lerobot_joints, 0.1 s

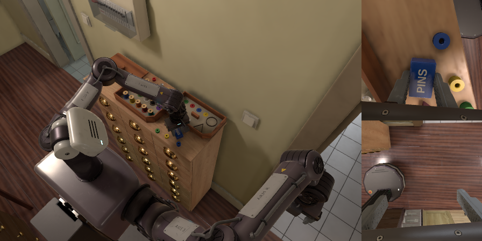R joints 7 140 -15 96 -78 49 91, 349 -529 279, 0 0 -100, 0 -100 0, 110. L joints 107 10 -119 88 -64 17 -131, 495 24 19, 0 0 -100, -88 48 0, 36. Torso joints 883. Base. Camera -11 -400 1087, 44 35 -83, 59 -80 -2
{"right_j1.pos": 7.0, "right_j2.pos": 140.3, "right_j3.pos": -15.1, "right_j4.pos": 96.3, "right_j5.pos": -78.4, "right_j6.pos": 48.9, "right_j7.pos": 91.4, "right_grip.pos": 100, "left_j1.pos": 107.2, "left_j2.pos": 10.1, "left_j3.pos": -119.4, "left_j4.pos": 88.2, "left_j5.pos": -64.2, "left_j6.pos": 17.4, "left_j7.pos": -130.8, "left_grip.pos": 33, "t1.pos": 882.7, "forward.pos": 0.0, "left.pos": 0.0, "turn_left.pos": 0.0}

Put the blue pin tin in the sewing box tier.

{"right_j1.pos": 7.0, "right_j2.pos": 140.3, "right_j3.pos": -15.1, "right_j4.pos": 96.3, "right_j5.pos": -78.4, "right_j6.pos": 48.9, "right_j7.pos": 91.4, "right_grip.pos": 100, "left_j1.pos": 107.7, "left_j2.pos": 10.2, "left_j3.pos": -119.1, "left_j4.pos": 88.3, "left_j5.pos": -64.6, "left_j6.pos": 17.8, "left_j7.pos": -130.9, "left_grip.pos": 29, "t1.pos": 882.7, "forward.pos": 0.0, "left.pos": 0.2, "turn_left.pos": 0.0}
